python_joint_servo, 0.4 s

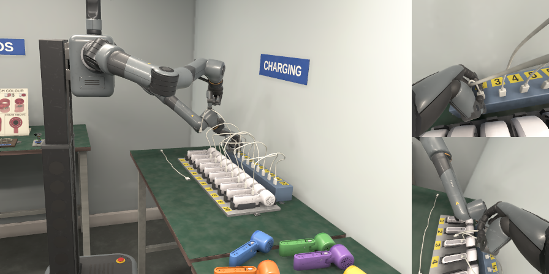R joints 55 54 -52 109 84 -62 -5, 555 -48 304, -9 1 -100, 41 91 -3, 0, tips 18 40 108, 24 52 110, 6 45 63, -14 43 56. L joints 52 21 -78 55 19 -37 107, 710 19 75, 13 -39 -91, -94 -34 1, 0, tips 17 -34 107, 24 -53 109, 6 -45 63, -14 -42 56. Torso joints 793. Base. Camera 145 -1721 627, 22 94 -25, 97 -22 5
right.servo_j([0.968, 0.937, -0.904, 1.895, 1.470, -1.090, -0.081])
right.gripper.move(0.000)
right.move_thumb(0.018, 0.040, 0.108)
right.move_index(0.024, 0.052, 0.110)
right.move_middle(0.006, 0.045, 0.063)
right.move_ring(-0.014, 0.043, 0.056)
left.servo_j([0.906, 0.364, -1.355, 0.969, 0.335, -0.638, 1.874])
left.gripper.move(0.000)
left.move_thumb(0.017, -0.034, 0.107)
left.move_index(0.024, -0.053, 0.109)
left.move_middle(0.006, -0.045, 0.063)
left.move_ring(-0.014, -0.042, 0.056)
torso.move(0.793)
base.move(0.000, 0.000, 0.000)

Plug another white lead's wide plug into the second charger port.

right.servo_j([0.967, 0.938, -0.903, 1.892, 1.473, -1.091, -0.085])
right.move_thumb(0.021, 0.056, 0.099)
right.move_index(0.023, 0.038, 0.099)
right.move_middle(0.006, 0.045, 0.064)
right.move_ring(-0.013, 0.042, 0.056)
left.servo_j([0.905, 0.355, -1.357, 0.954, 0.336, -0.633, 1.873])
left.move_thumb(0.020, -0.050, 0.099)
left.move_index(0.023, -0.038, 0.098)
left.move_ring(-0.013, -0.042, 0.057)
